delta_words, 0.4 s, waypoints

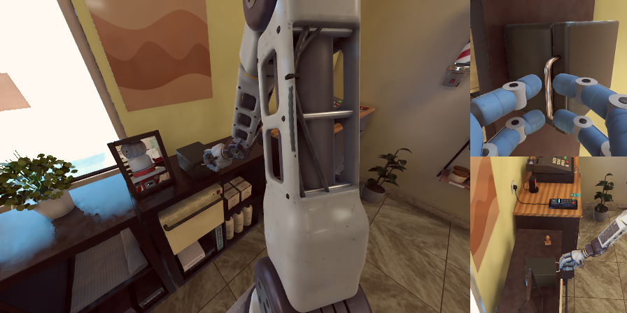R -109 403 586, -53 63 56, -43 -78 47, 9, tips 18 -13 145, 18 12 145, -18 12 145, -18 -12 145. Camera 519, 0 54 84, 100 0 0

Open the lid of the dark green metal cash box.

R left 12 down 14 away 14 tipaway 2 tipleft 1 open 4t500498502i500503501m500504501r500496501
